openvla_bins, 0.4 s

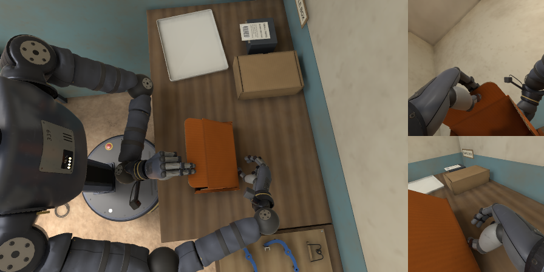R 144 104 841, -49 -27 83, 68 -71 17, 31, tips 15 24 124, 24 70 125, 6 70 125, -10 41 66, -21 39 59. L -39 98 689, 98 -5 17, -16 24 96, 0, tips 14 -43 123, 22 -55 125, 6 -55 125, -10 -43 56, -22 -42 51. Base. Camera 902, 0 -23 -97

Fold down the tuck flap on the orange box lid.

128 128 128 128 128 128 85 128 128 128 128 128 128 128 128 128 128 128 128 128 128 128 129 130 135 129 148 124 0 128 128 128 128 128 128 128 128 128 128 128 128 128 128 128 128 128 128
